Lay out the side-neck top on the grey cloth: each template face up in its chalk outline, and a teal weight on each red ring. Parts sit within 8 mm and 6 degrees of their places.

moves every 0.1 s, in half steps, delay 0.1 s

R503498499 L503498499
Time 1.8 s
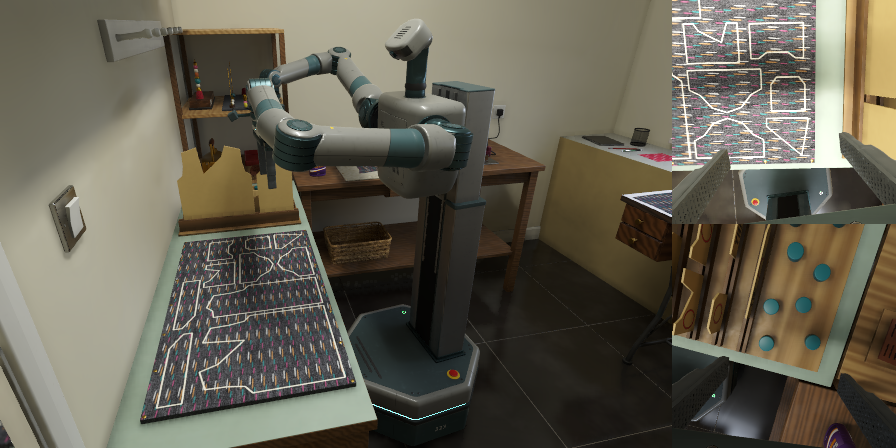C526 R436618681500600500468500595128e505538730 L446612558500600500467500595128e478563481

L506500494
R503498499500500500494 L513500485500498500500e509488484
L527504467500496500500e523470461
L542506446500492500500e535460440
R504496499 L562508421500488500500e549472415
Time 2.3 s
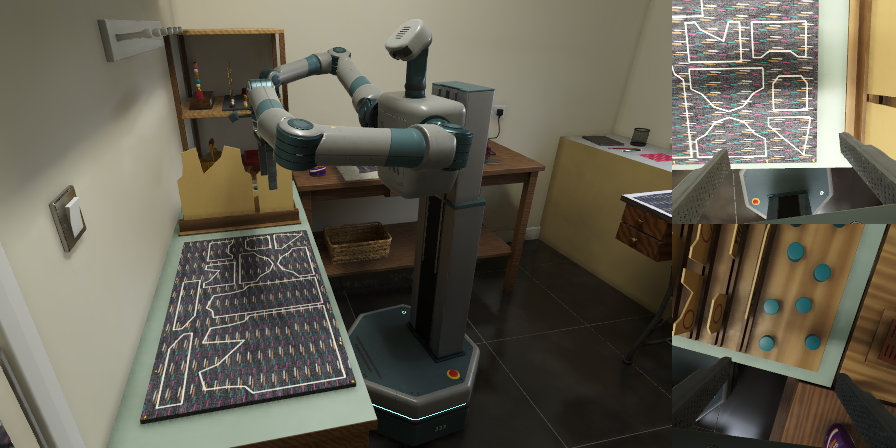C526 R436618681500600500468500595122e505538730 L447612556500600500467500594128e479561479

L580512397500484500500e562494394
L594516378500482500500e578508376
L602518368500482500500e591518369
L605520363501480498500e603520369
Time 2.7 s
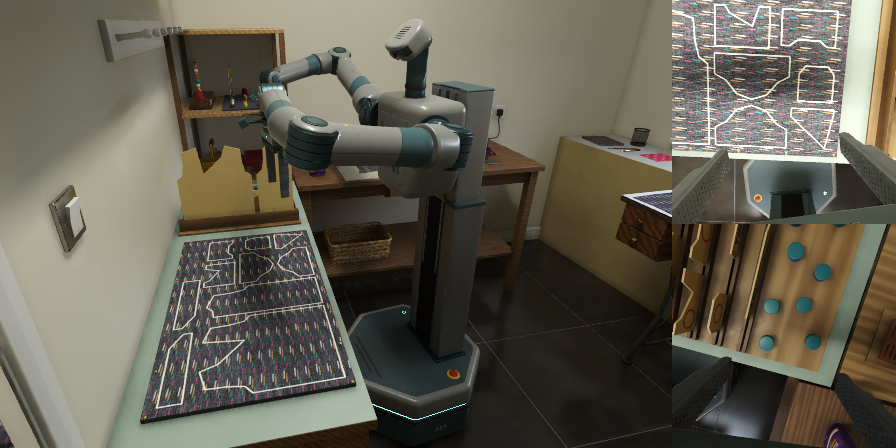C526 R436618681500600500468500595122e505538730 L457614542499600500460500592128e488558464

L608520362501480498500e614522374
L608520362501480498500e628522376
L608518362501480498500e639524384
L608518360499480497500e652524388
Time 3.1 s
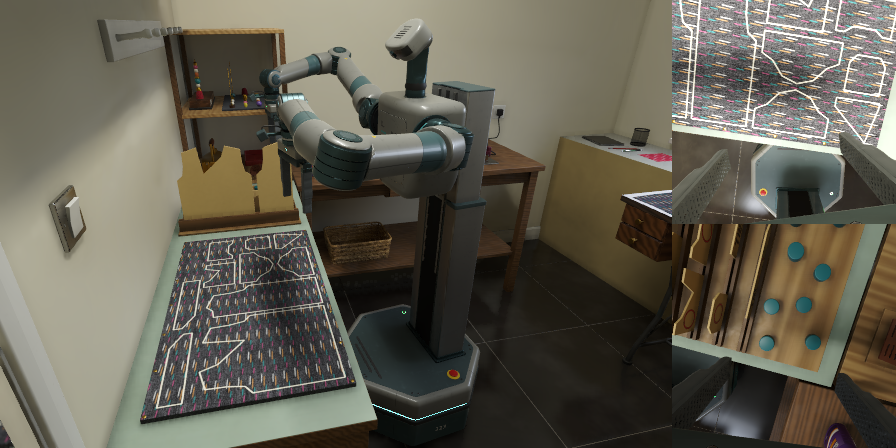C526 R436618681500600500468500595122e505538730 L473618521499600500451499587128e506561443

L608520360498480499500e664524398
L608520360498480499500
L608520362498480499500
L608520362499480497500
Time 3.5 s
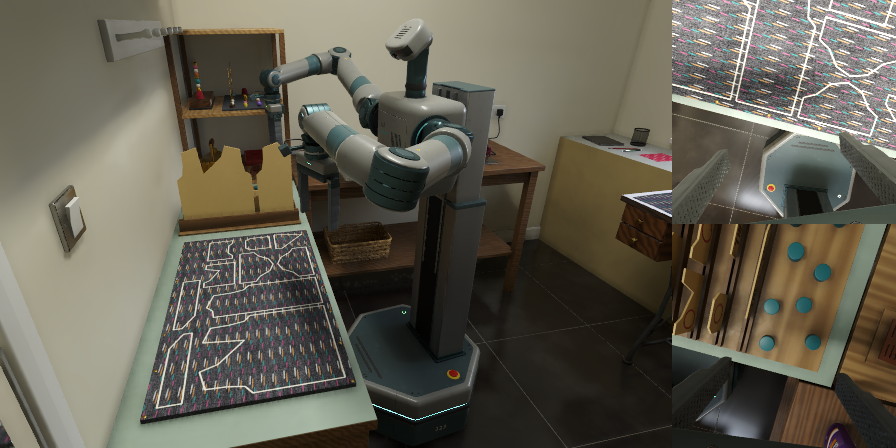C526 R436618681500600500468500595122e505538730 L489621500499600500442499581128e531565426

L608520362499480497500
L608520362501480498500
L608520362500480500500
L608520362498480499500
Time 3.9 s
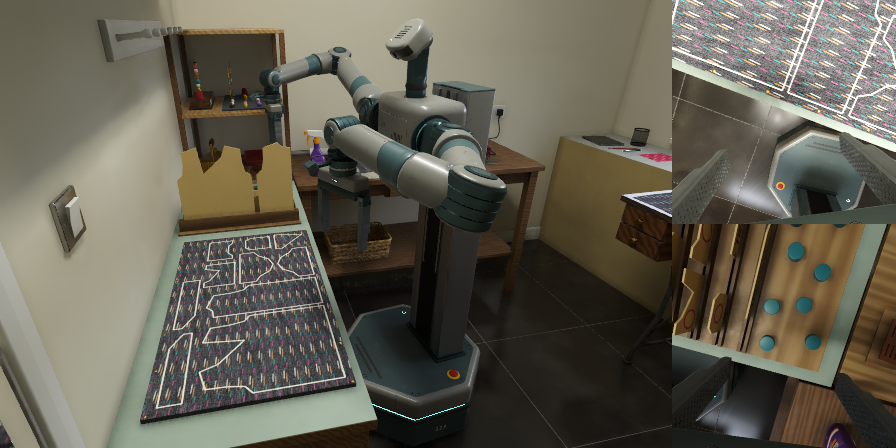C526 R436618681500600500468500595122e505538730 L505624478500600500433499574128e562571416

L608520362498480499500
L604518367498480499500
L598518373498480499500
L587516389498482499500
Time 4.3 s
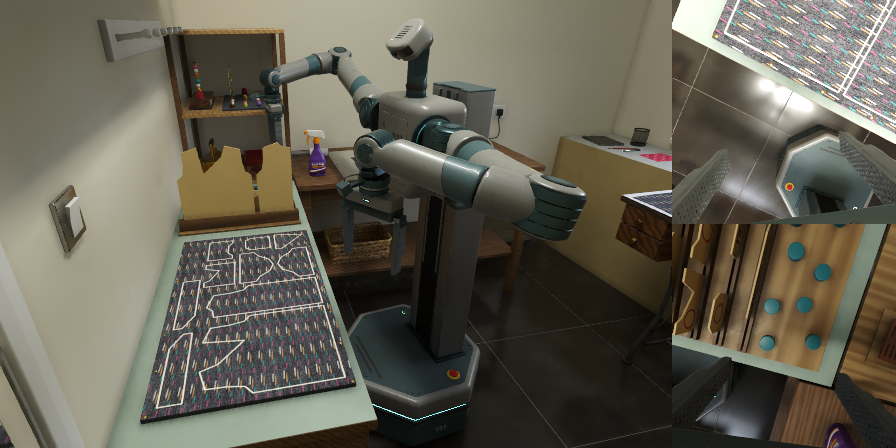C526 R436618681500600500468500595122e504538730 L521627456499600501426499567128e595574417

L573512405498486499500
L558510428498490499500
L541506448
L527504468498496499500
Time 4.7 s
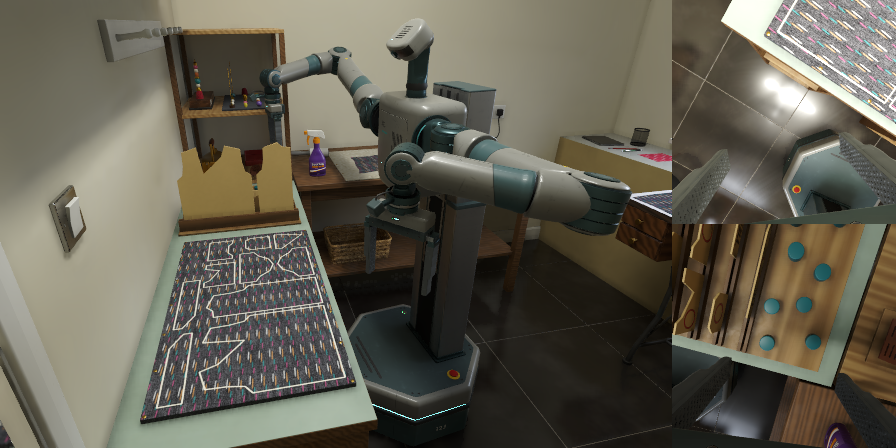C526 R436618681500600500468500595122e504538730 L533630441499600501420499560128e616575422

hold
hold
hold
hold
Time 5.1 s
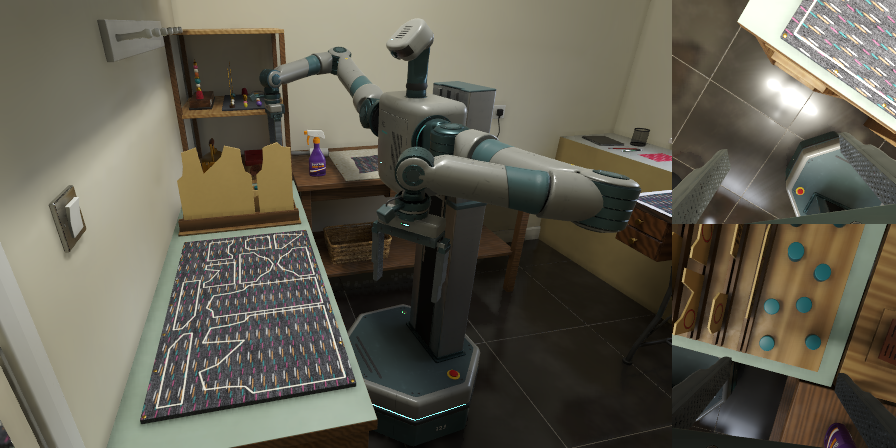C526 R436618681500600500468500595122e504538730 L536630437500600500419500559128e620575424

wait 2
R504498501
L501496503
hold
R504498501
L502498501
hold
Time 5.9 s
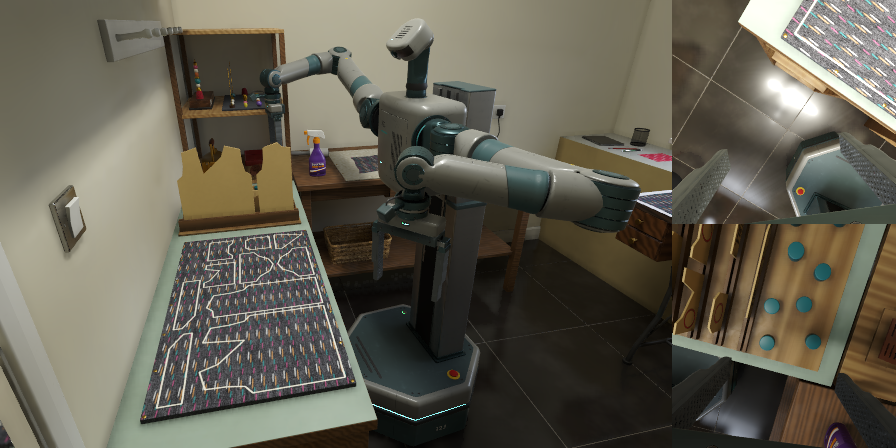C526 R437617681500600500468500595122e504538730 L536630437500600500419500559128e620574424

hold
B500501500
B502509502
B504523506
B507539509
B509551512
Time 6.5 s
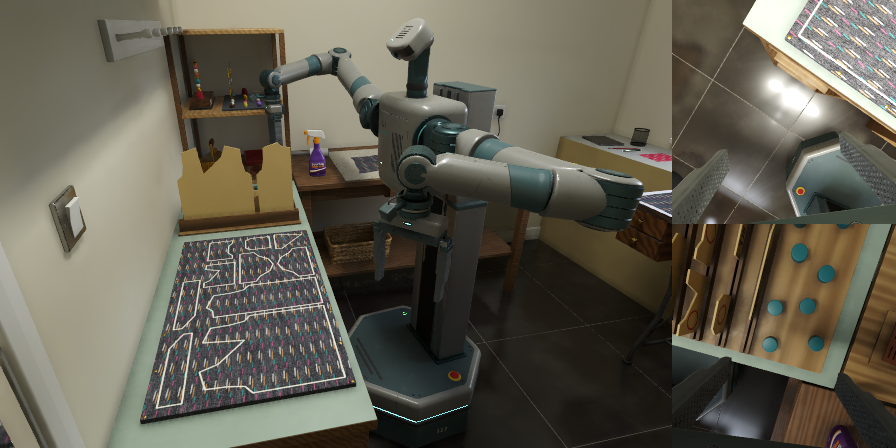C526 R436618677500600499467501594122e504538726 L538629434500600499419500558128e621574420

B510557514
B510559515
B509555513
B508546511
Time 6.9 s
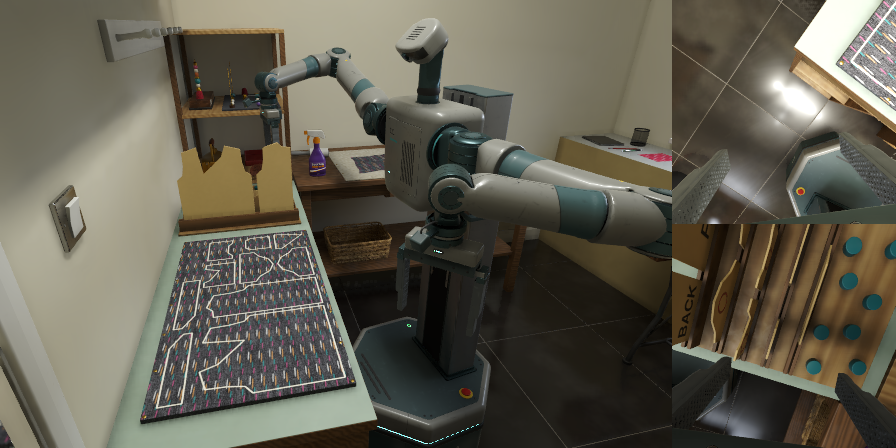C526 R437617647500600500463500593122e502538700 L548631407500600500417500555128e632574399

B506533508
B503518505
hold
hold
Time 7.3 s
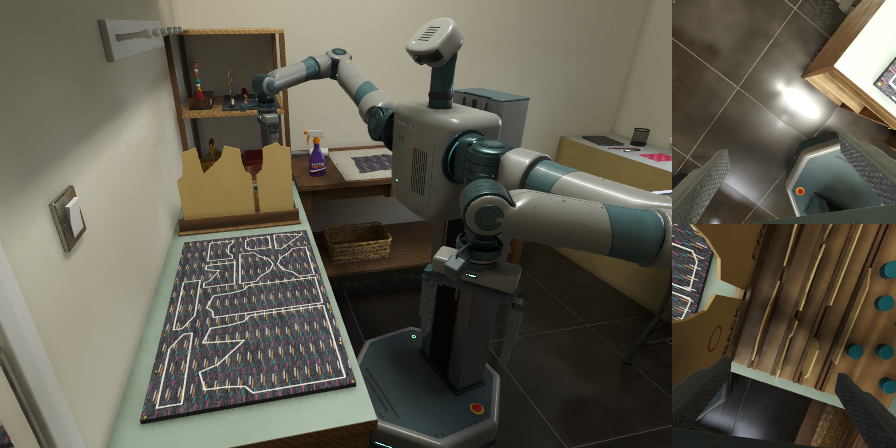C526 R438617628500600501461500592122e502538683 L555631391500600500415499553128e639574386

hold
hold
hold
R503496497
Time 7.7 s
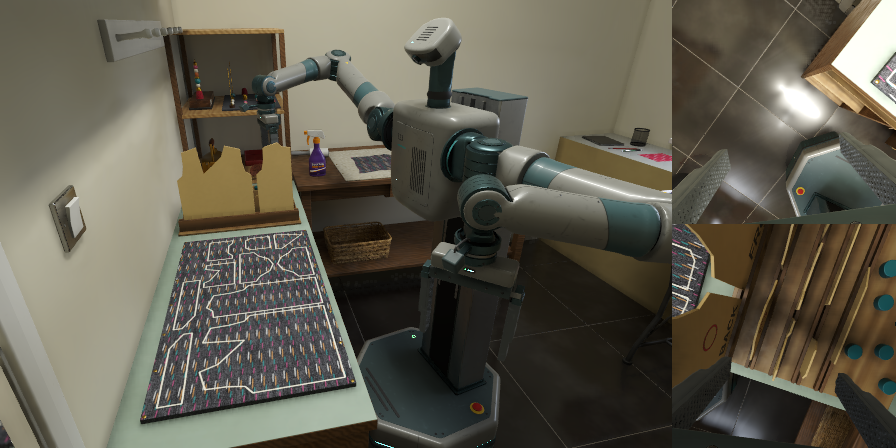C526 R438618630500600500461500592122e502538684 L555630393500600500415500553128e639574386

hold
hold
hold
hold
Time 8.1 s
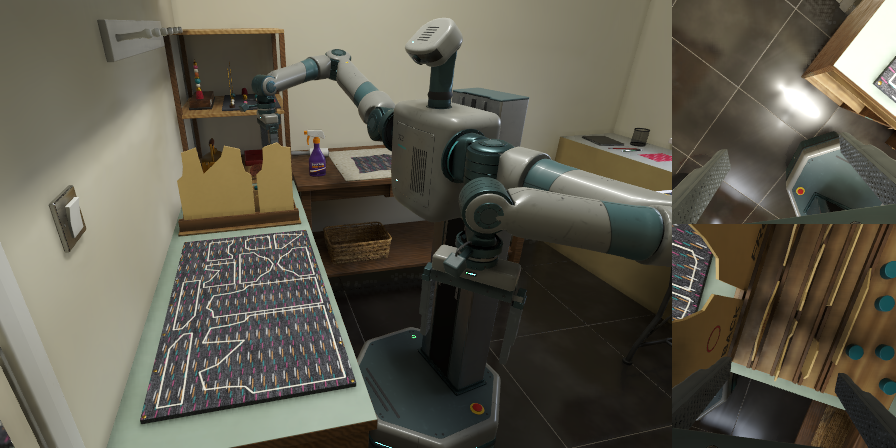C526 R438617629500600500461500592122e502538683 L555630393500600500415500553128e639574386

hold
R503494497496492499500
R506490494492484500500
R509480484482466498500
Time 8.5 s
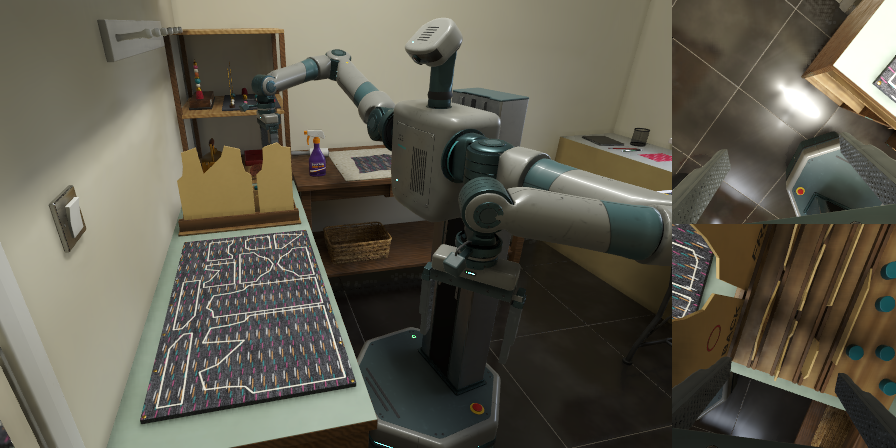C526 R438617629501600499459501591122e502538683 L555630393500600500415500553128e639574386

R514470475471448499500
R518456464458424502500
R522446455448406507500
R524438449438396517500
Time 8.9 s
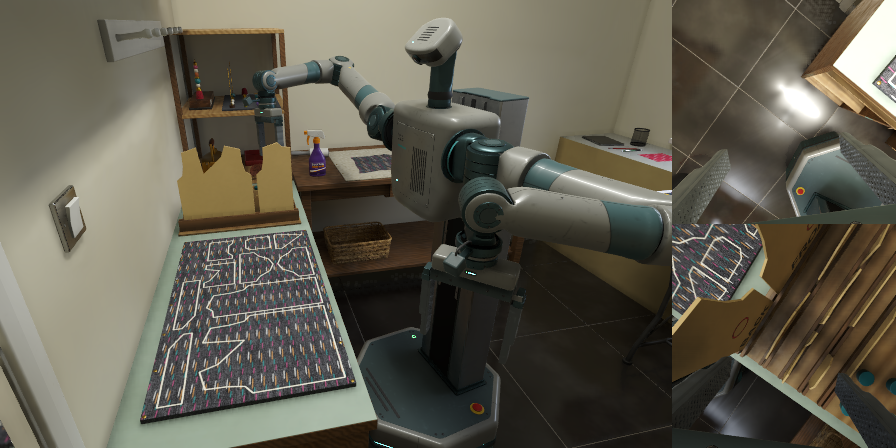C526 R440612625503599484435514575122e505544687 L555630393500600500415500553128e639574386

R525432445436392524500
R523432446434396532500
R522434450436404537500
R519442458443420537500
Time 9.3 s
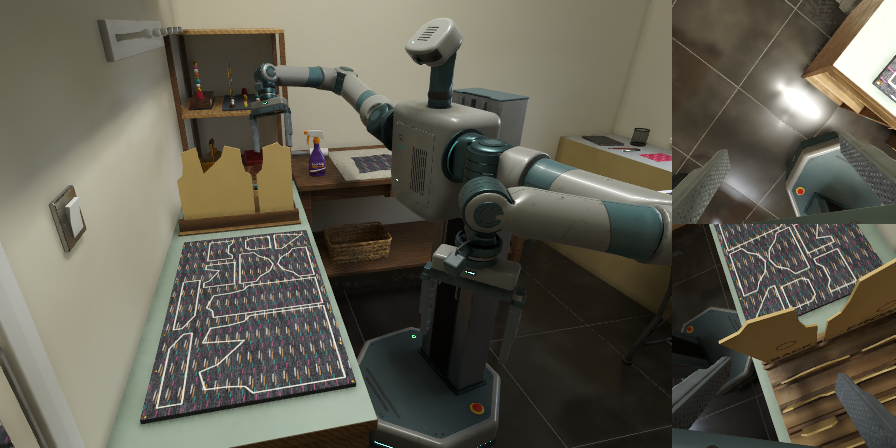C526 R443603617509589454405521521122e508554691 L555630393500600500415500553128e639574386

R517452465451438535500
R513464477465456527500
R509474484475470520500
R507484492
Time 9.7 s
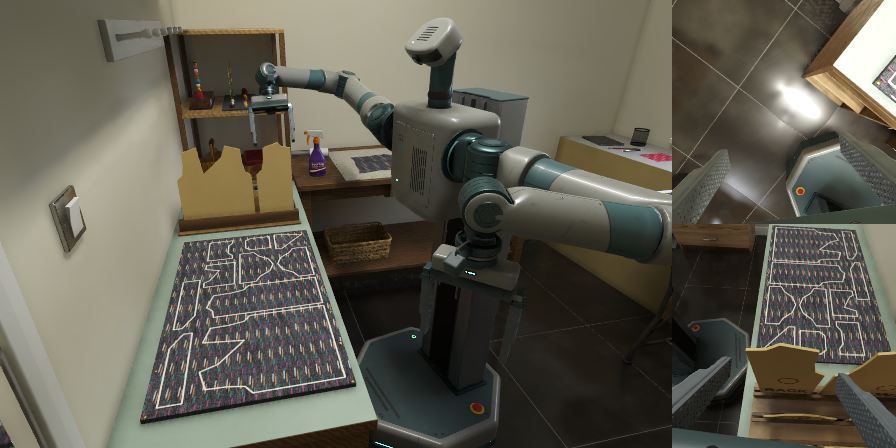C526 R445595611513577437401504485122e511558692 L555630393500600500415500553128e639574386

hold
hold
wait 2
R504506495
R506514487
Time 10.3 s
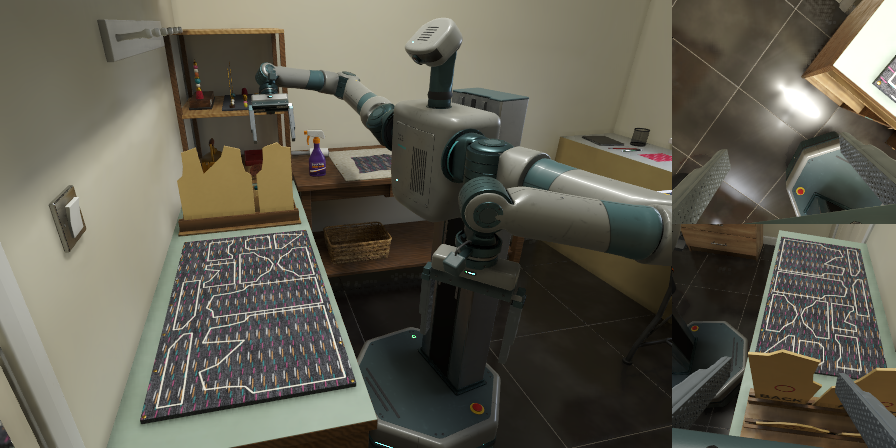C526 R446594610514574435402500480122e511559693 L555630393500600500415500553128e639574386

R509530471
R512542460
R514550454
R514548456
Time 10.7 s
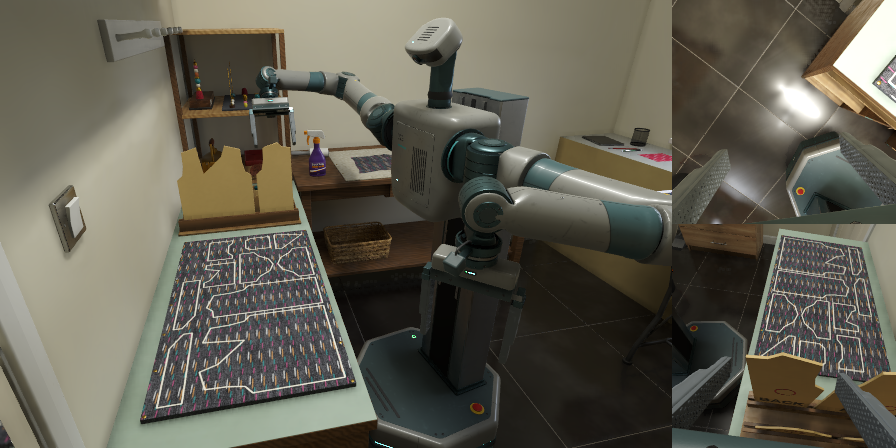C526 R447598607514574435402500480122e510559693 L555630393500600500415500553128e639574386

R511540464499500502500
R508528475
R507516485
hold
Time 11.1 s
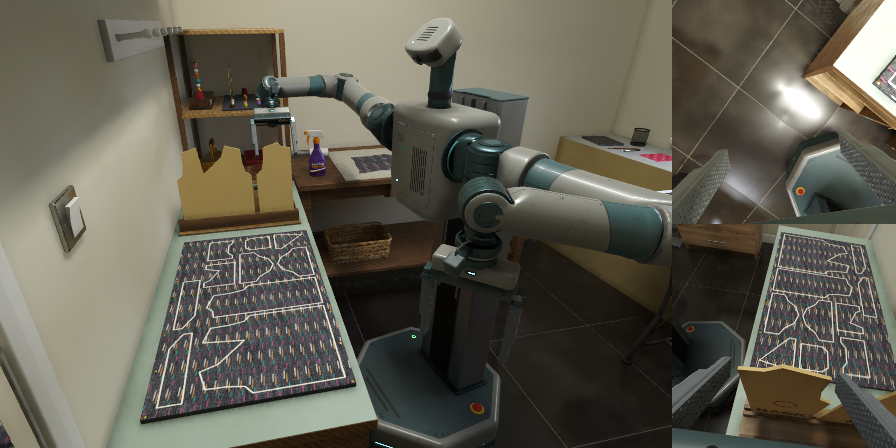C526 R448605601514574435402500479122e509560692 L555630393500600500415500553128e639574386

hold
hold
R502498501500500500460
R502498501500500500460
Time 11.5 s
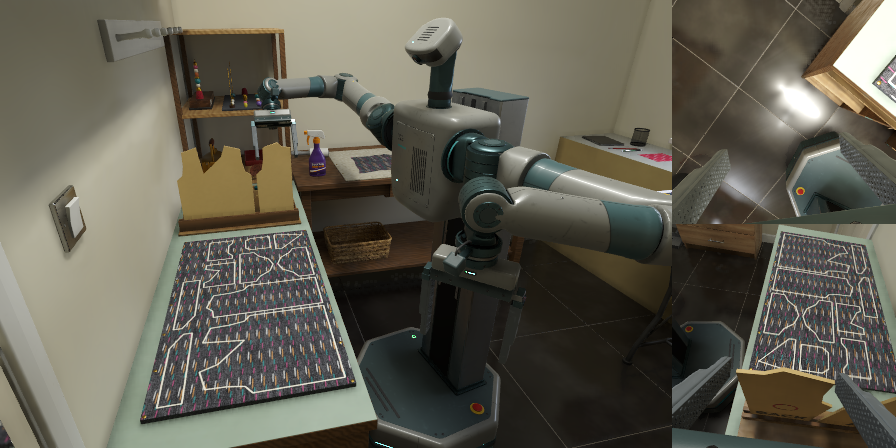C526 R448606600513574434402500480122e509560692 L555630393500600500415500553128e639574386

R502498501500500500460
R502498501500500500490
R502498501500500500490
R502498501500500500490
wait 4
R502482501
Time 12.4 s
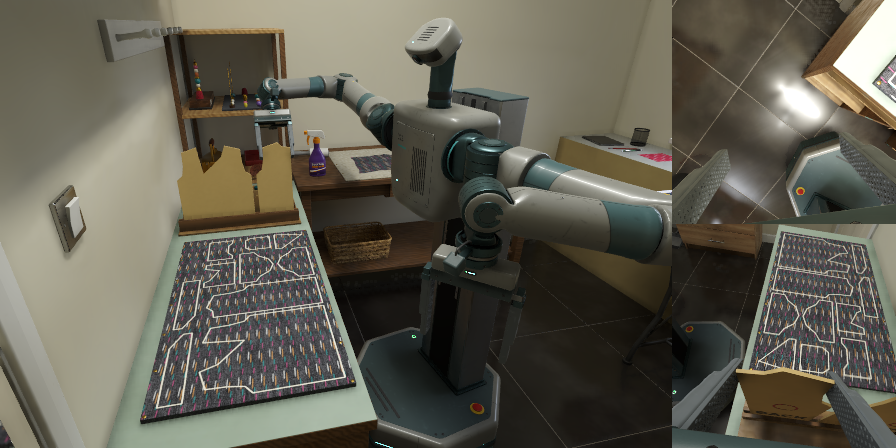C526 R448606600514574435402500480096e509561692 L555630393500600500415500553128e639574386

R502462501
R502426501
R503396499
R503370497
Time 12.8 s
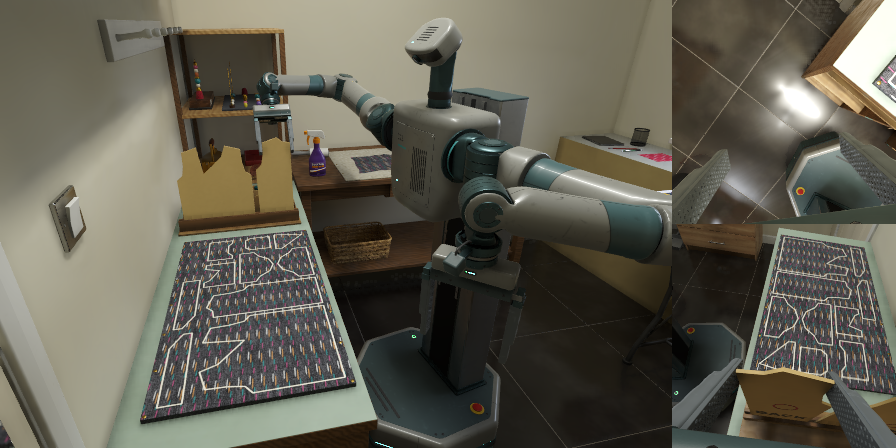C526 R448600600514575435402500480096e508561692 L555630393500600500415500553128e639574386

R505362491499502502500
R511370478500506500500
R514388462502512501500
R518412441502520501500
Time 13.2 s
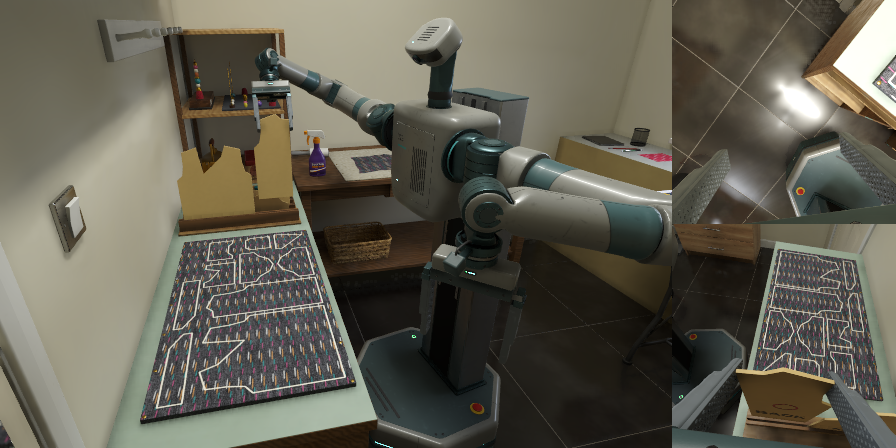C526 R449579598512575435402500481096e501567690 L555630393500600500415500553128e639574386

R521438419504526501500
R523466392506534500500
R524490369509540499500
R521508350509546499500
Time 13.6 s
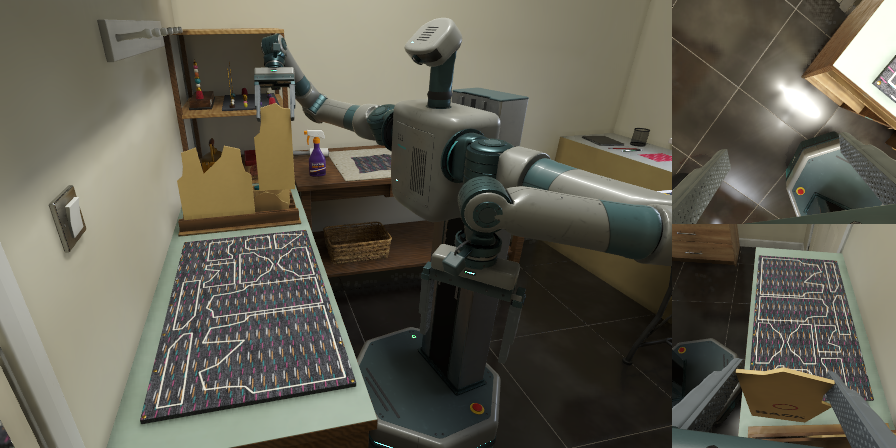C526 R452571585503578437400500496096e482578680 L555630393500600500415500553128e639575386

R516522340509550499500
R512528334507552498500
R509532335507552498500
R507534337507552498500
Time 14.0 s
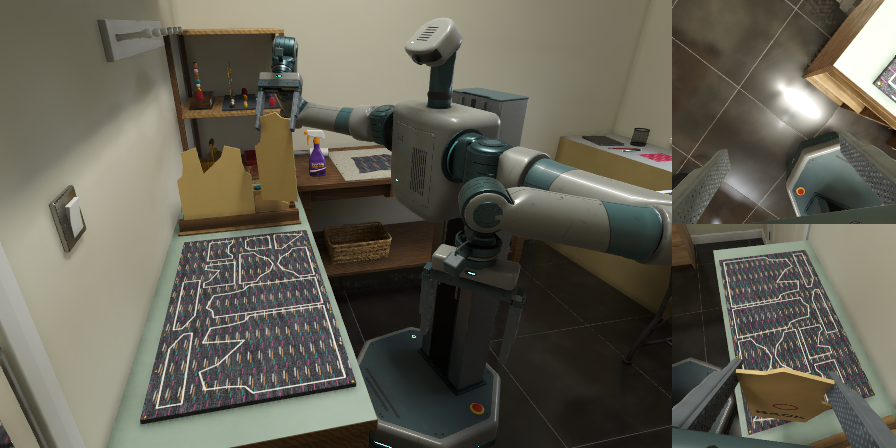C526 R453574561487581443402500522096e462579662 L555630393500600500415500553128e639574386

R508536339508554496500
R513536343506556495500e418422324
R520538347506556495500e438404328
R528540354506558495500e458384330
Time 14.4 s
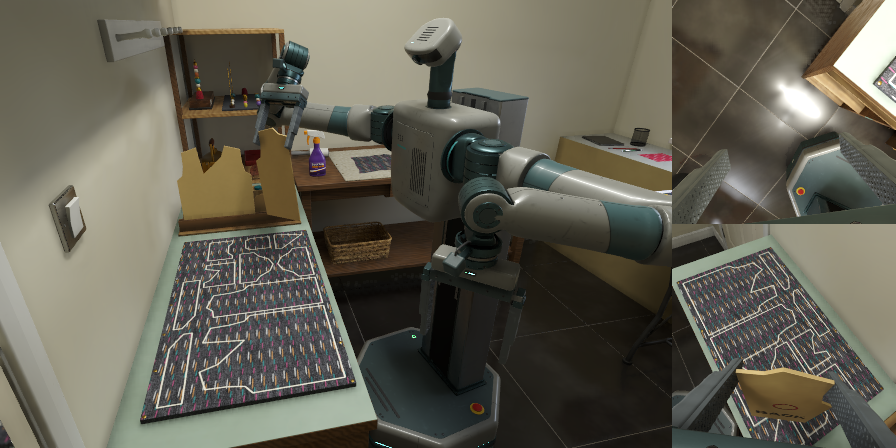C526 R454580535474584452413501549096e444572635 L555630392500600500415500553128e639575386

R537542361506558494500e477372323
R541544366506560494500e491378313
R544546371507562492500e507386308
R545546376507562492500e524400302
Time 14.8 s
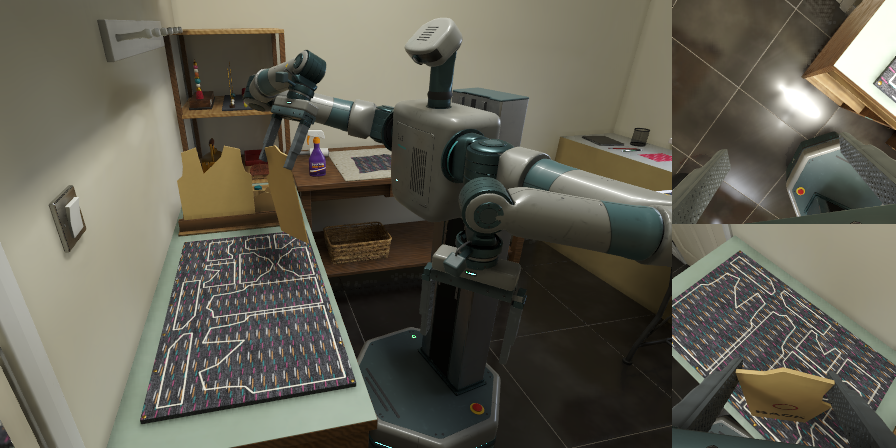C526 R460586513463586465432501574096e439553608 L555630392500600500415500553128e639574386

R543546381506560494500e537410313
R539542393504556493500e546424332
R535538406504552495500e547446349
R528530423501544496500
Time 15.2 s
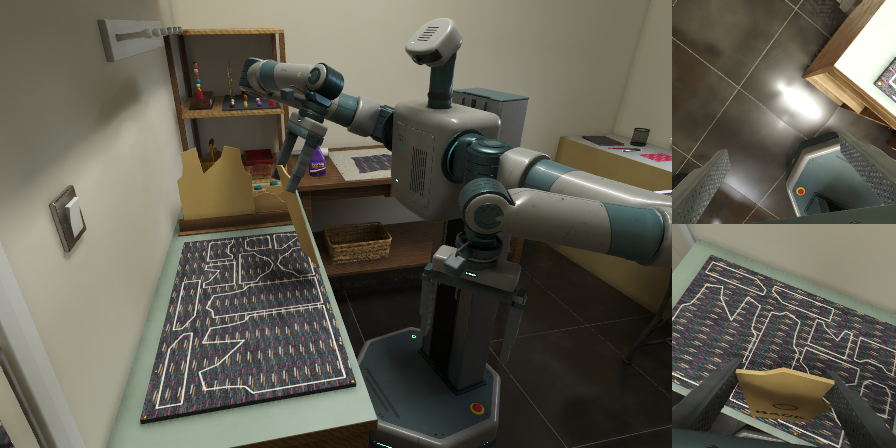C526 R466593494458589481459500591096e443537578 L555630392500600500415500553128e639575386

R523526440501536496500
R516518457501526498500
R511512472501516498500
hold
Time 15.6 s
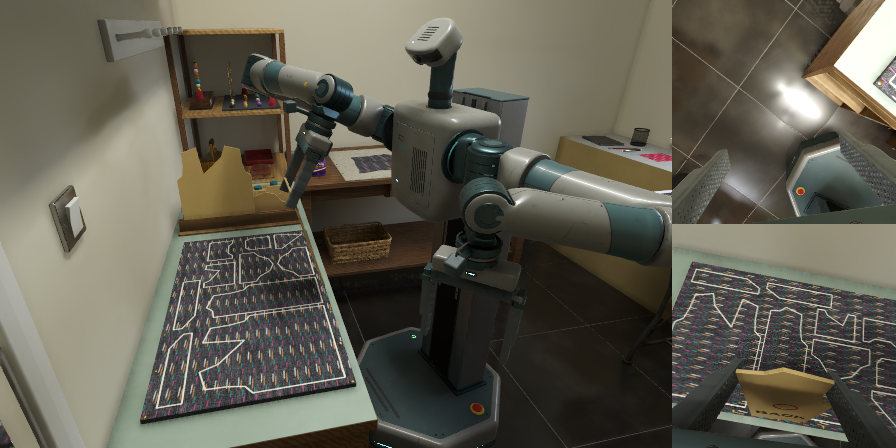C526 R469597484457590490477499597096e448534561 L555630392500600500415500553128e639574386

R504500495
hold
hold
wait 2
R501498503500502500500
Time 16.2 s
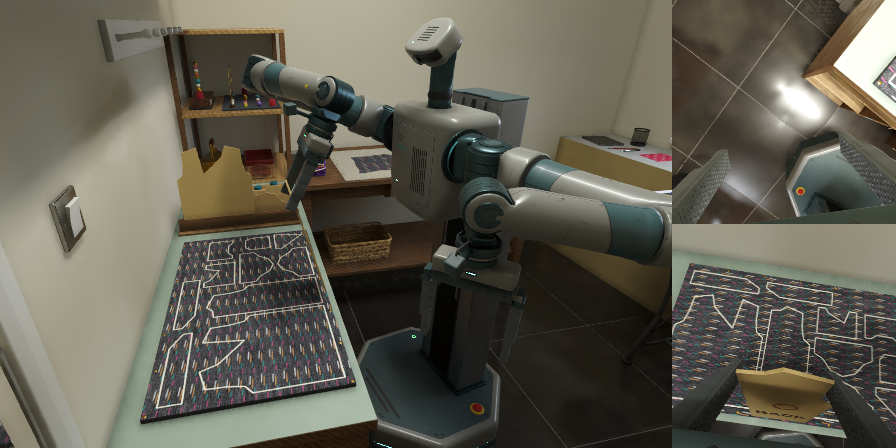C526 R470598482457590491479500598096e449534557 L555630392500600500415500553128e639574386

R501498504
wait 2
R501506503
R501518503
R503536503
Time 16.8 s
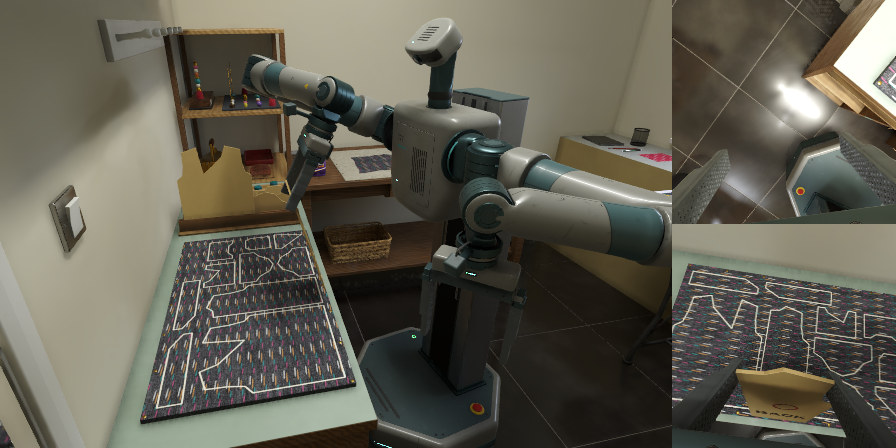C526 R470598483456590492480499598096e449534557 L555630392500600500415500553128e639574386

R505548504
R505548506
R501538504
R483528501501500496500
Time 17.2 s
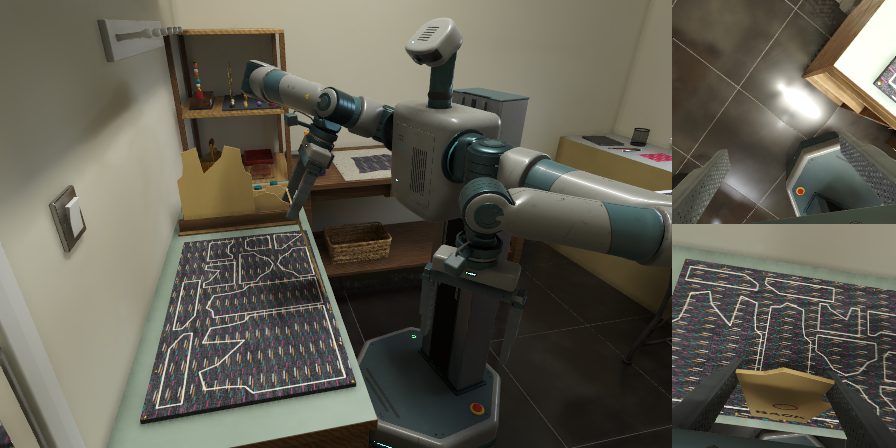C526 R470604483456590492480500598096e448538556 L555630392500600500415500553128e639574386

R462524494502500492500
R440528490502500488500
R424534487502500488500
R410546485502500486500
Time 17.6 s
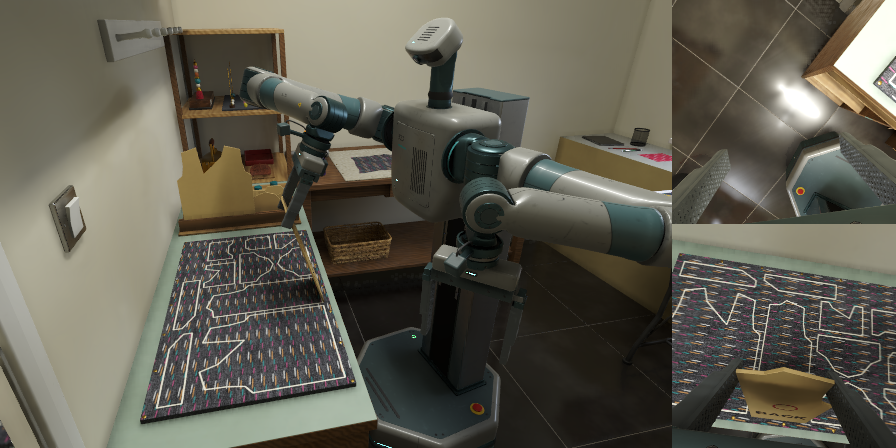C526 R466609482460591493480499598096e446542558 L555630392500600500415500553128e639574386

R403558482502500486500
R399570481501500484500e476564522
R399582481502500482500
R403594482500500479500
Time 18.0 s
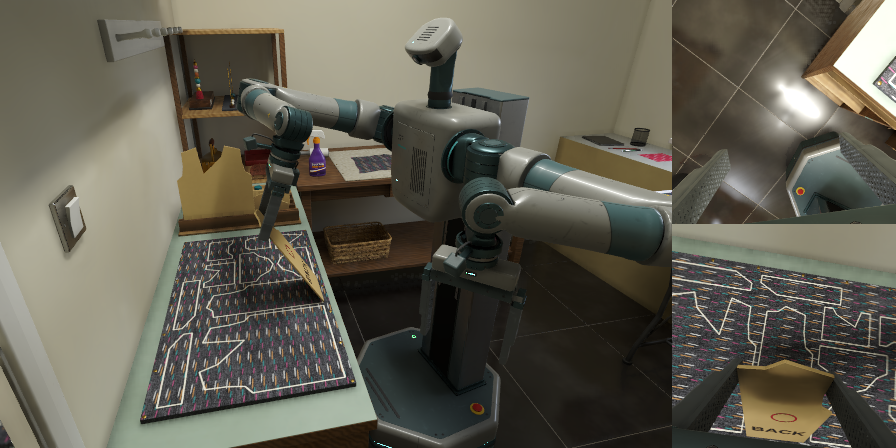C526 R451616479467594495479498598096e442551562 L555630392500600500415500553128e639574386

R407604484500500479500
R412610485502500482500
R423614486502500482500
R435618488501502484500e498580485
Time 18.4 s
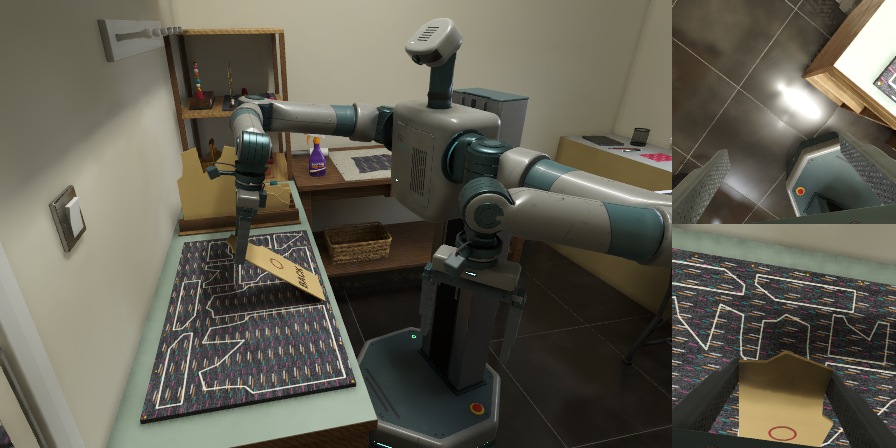C526 R437632476479598497479499598096e439563563 L555630392500600500415500553128e639575386

R446618492501502484500 Le496498499
R458612493501500484500
R468604494502500486500
R478594497502500488500
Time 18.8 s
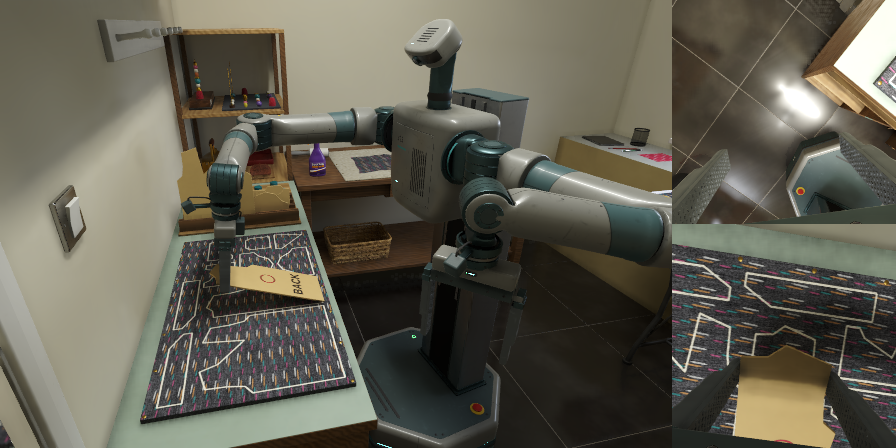C526 R427650474489599499479499598096e439575560 L555630392500600500415500553128e639575386

R485582500501500490500
R492560500500500492500
R496542501
R499524502
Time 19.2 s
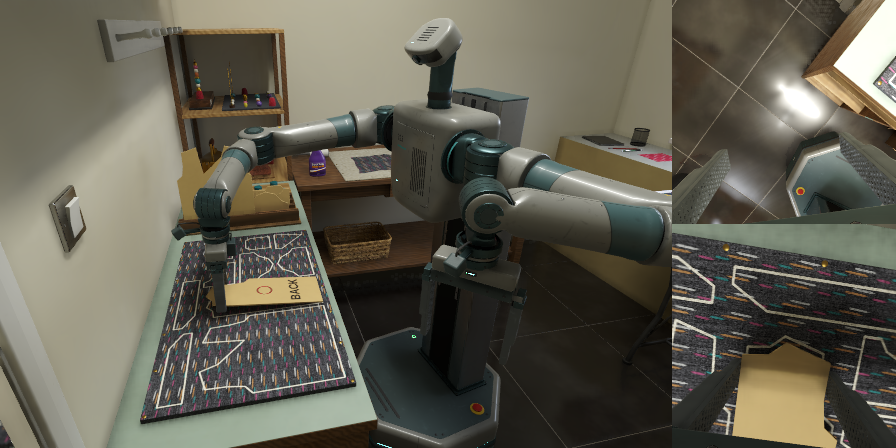C526 R424664473496600500479499598096e441584557 L555630392500600500415500553128e639574386

R499512502498500499517
hold
hold
hold
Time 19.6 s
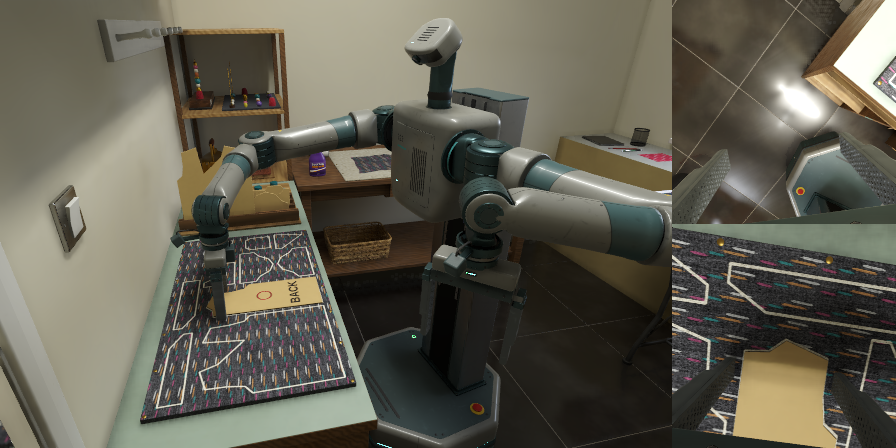C526 R424667473497600500479500598113e441586557 L555630392500600500415500553128e639574386

R501496503
R501490503
R501482503
R501468503
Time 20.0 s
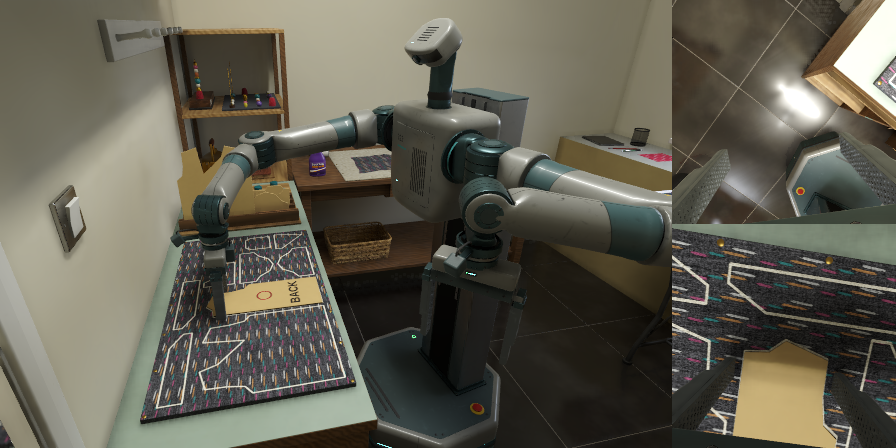C526 R424667473497600499479500598113e441586557 L555630392500600500415500553128e639574386

R501460503
R501460503
R501466503
hold
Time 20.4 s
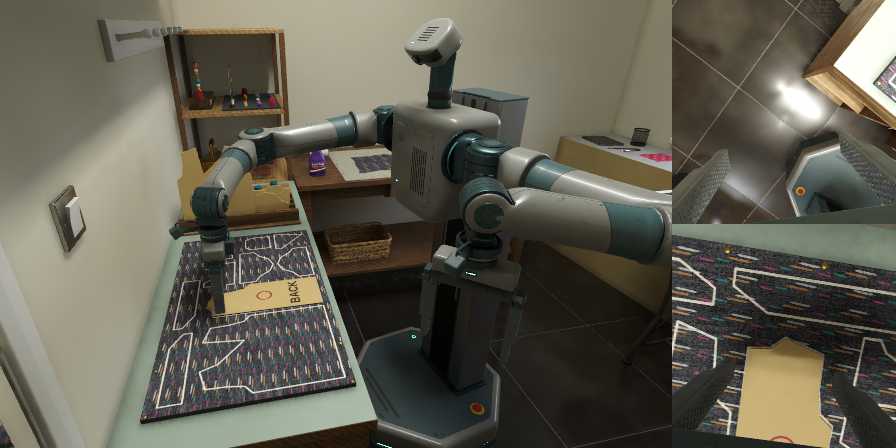C526 R424661473497600499479500598113e440584557 L555630392500600500415500553128e639574386

hold
hold
hold
R497492510500498500500
R493484521500492500500
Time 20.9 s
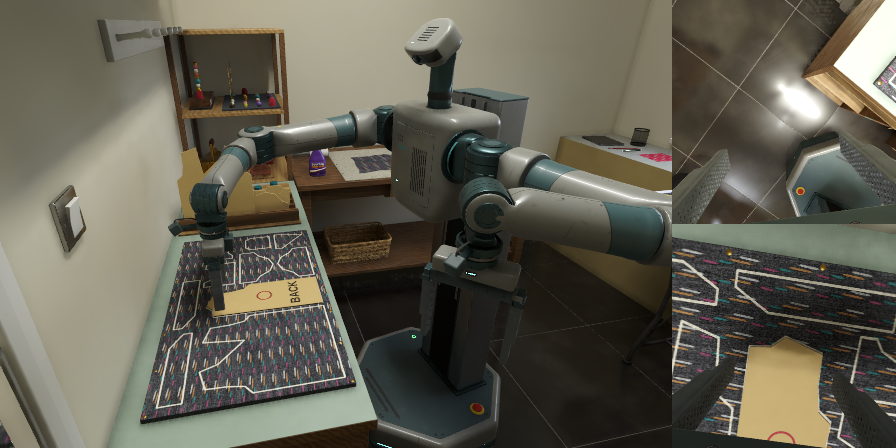C526 R424660473497600499479500598113e440583557 L555630392500600500415500553128e639574386

R484470543500486500500
R475456568500478500500e481470561
R464438596500468500500
R457424619498460499469
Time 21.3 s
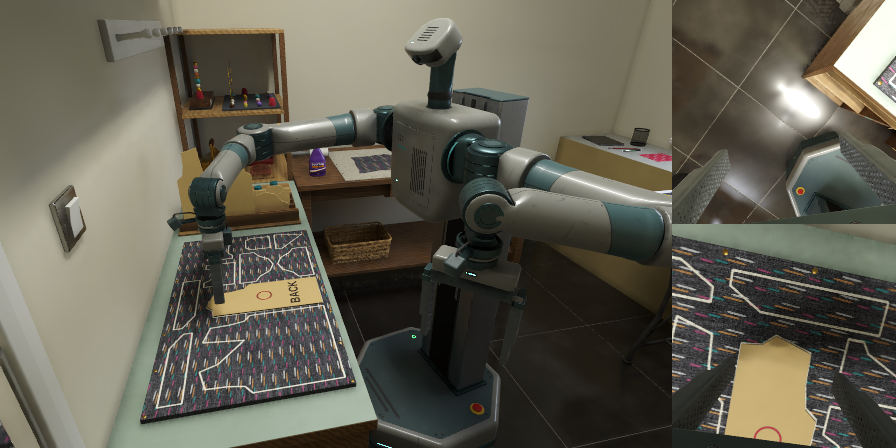C526 R422656478497600499473500596113e439581562 L555630392500600500415500553128e639574386

R450412633496454499500
R447406643494450498500e484456640
R446404647494448500500e493454644
R446402647492448500500e500458640
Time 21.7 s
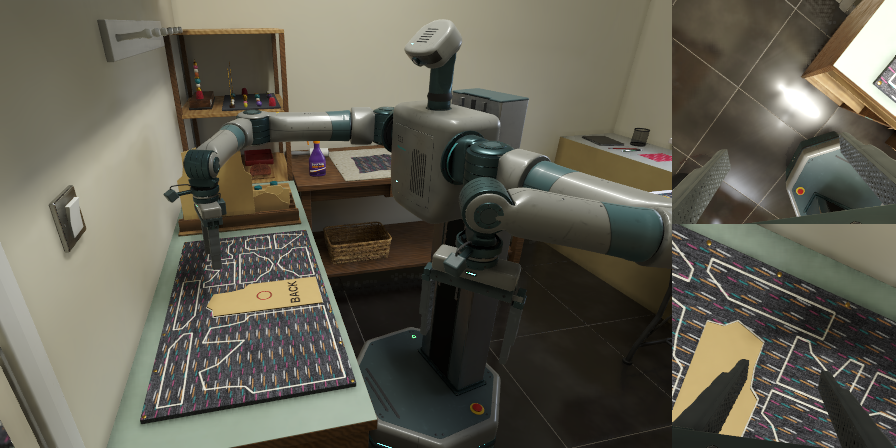C526 R414644497498600497452502588082e435574582 L555630392500600500415500553128e639575386

R446404647489448501500e509466641
R446402647487448500500e516468637
R446402647485448502500
R445402644481448500500
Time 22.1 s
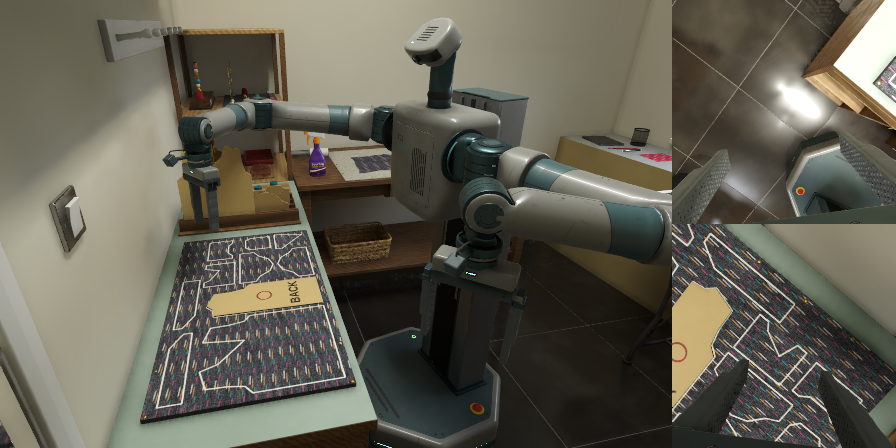C526 R406629519499600491429506571082e436567605 L555630392500600500415500553128e639574386

R445402644477448501500
R445400642472448502500
R447400643467448505500
R447400643464450508500e536492593
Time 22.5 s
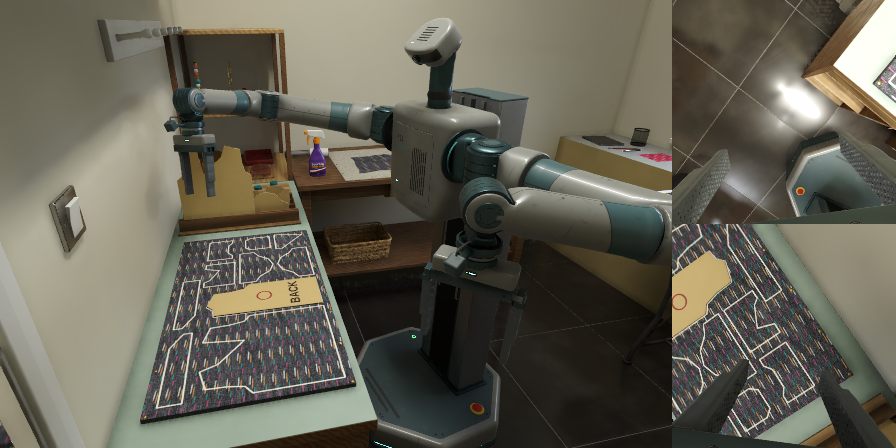C526 R397614541503598479413512547082e441565625 L555630392500600500415500553128e639574386

R448400641462450509500e536492580
R448398641459452510500e529490561
R447396638458452514500e522490543
R447398638457454516500e514484523
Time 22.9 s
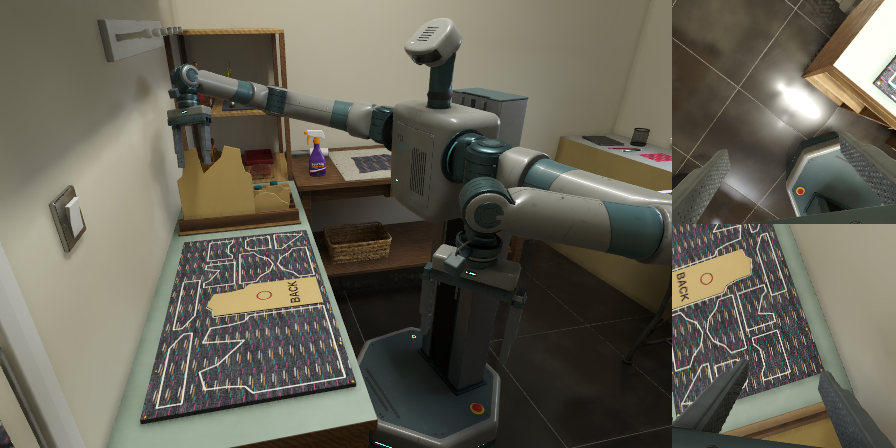C526 R389598563507592461403516519082e447564639 L555630393500600500415500553128e639574386

R451410631459456517500
R454426622461462517500
R464454602467468517500
R471482581472474515500
